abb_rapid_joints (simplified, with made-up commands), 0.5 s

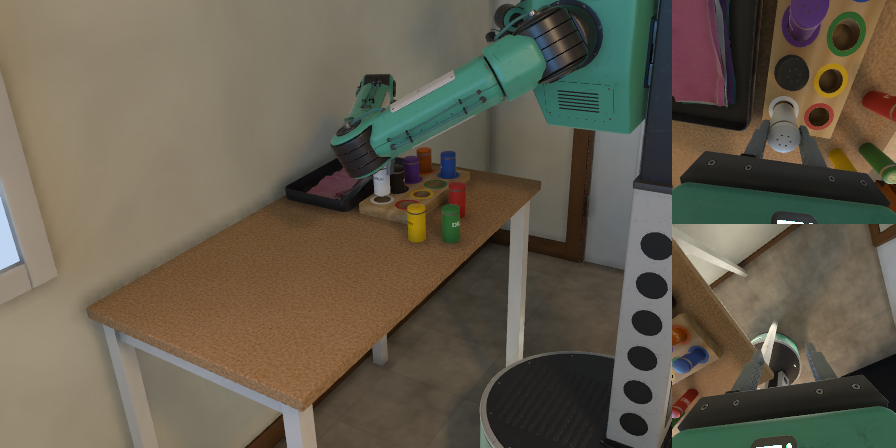R joints 109 78 -124 126 84 -75 -113, 428 -390 203, 1 0 -100, -34 -94 0, 61. L joints 58 31 -73 101 63 -95 -24, 550 113 118, 1 1 -100, -100 -1 -1, 42. Torso joints 726. Base. Camera -401 1534 779, 56 -71 -43, -81 -59 -8
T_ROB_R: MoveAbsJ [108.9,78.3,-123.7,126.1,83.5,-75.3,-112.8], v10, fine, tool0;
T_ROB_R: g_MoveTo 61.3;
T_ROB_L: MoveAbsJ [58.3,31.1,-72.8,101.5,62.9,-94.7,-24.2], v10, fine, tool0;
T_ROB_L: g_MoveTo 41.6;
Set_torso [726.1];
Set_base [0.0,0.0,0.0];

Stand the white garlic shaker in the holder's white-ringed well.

T_ROB_L: MoveAbsJ [58.0,31.0,-73.1,101.1,62.5,-94.2,-24.9], v20, fine, tool0;
T_ROB_L: g_MoveTo 36.6;
